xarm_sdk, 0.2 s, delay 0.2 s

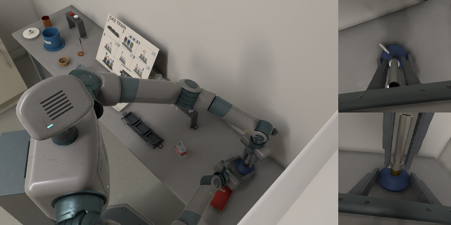R 731 136 866, 81 42 -42, 46 -89 0, 89. L 738 138 910, 0 0 -100, 45 -89 0, 37. Base. Camera 251 -471 2207, 10 58 -81, 99 -16 1
right.set_servo_cartesian([731.4, 135.7, 866.0, 179.8, -65.3, 27.6])
right.set_gripper_position(591)
left.set_servo_cartesian([738.2, 138.1, 909.7, -180.0, -0.3, 26.9])
left.set_gripper_position(244)
base.move(0.0, 0.0, 0.0)

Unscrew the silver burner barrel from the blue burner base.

right.set_servo_cartesian([730.8, 135.5, 864.9, 179.9, -65.0, 27.5])
right.set_gripper_position(525)
left.set_servo_cartesian([738.2, 137.7, 908.9, -179.8, -0.1, -2.2])
left.set_gripper_position(0)
base.move(0.0, -0.1, 0.0)
